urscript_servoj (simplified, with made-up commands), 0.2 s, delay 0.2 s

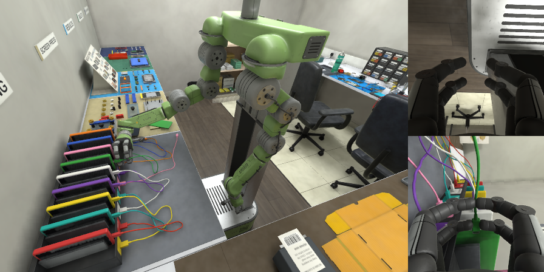R joints -3 5 56 18 124 -100 -70, 567 79 930, 7 100 2, 1 -3 100, 0, tips 19 -7 130, 18 6 131, -18 12 129, -18 -13 130. L joints 0 -56 43 48 164 59 -106, 18 198 462, -27 0 -96, 0 -100 0, 30, tips 18 23 147, 18 -23 147, -18 -23 147, -18 23 147. Torso joints 655. Base. Camera 457 675 1495, -29 -72 -63, -94 35 4
right: servoj([-0.0554, 0.0811, 0.9725, 0.3108, 2.1590, -1.7456, -1.2290])
right: rq_move(255)
right: set_thumb([0.019, -0.007, 0.130])
right: set_index([0.018, 0.006, 0.131])
right: set_middle([-0.018, 0.012, 0.129])
right: set_ring([-0.018, -0.013, 0.130])
left: servoj([-0.0003, -0.9742, 0.7468, 0.8404, 2.8658, 1.0307, -1.8442])
left: rq_move(194)
left: set_thumb([0.018, 0.023, 0.147])
left: set_index([0.018, -0.023, 0.147])
left: set_middle([-0.018, -0.023, 0.147])
left: set_ring([-0.018, 0.023, 0.147])
set_torso([0.655])
set_base([0.000, 0.000, 0.0000])

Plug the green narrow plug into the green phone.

right: servoj([-0.0537, 0.1501, 0.9161, 0.2862, 2.1607, -1.7465, -1.2402])
right: set_thumb([0.019, 0.010, 0.116])
right: set_index([0.018, -0.020, 0.108])
right: set_middle([-0.018, -0.013, 0.111])
right: set_ring([-0.018, 0.013, 0.111])
left: servoj([-0.0006, -0.9731, 0.7469, 0.8396, 2.8654, 1.0323, -1.8444])
left: set_thumb([0.018, 0.023, 0.146])
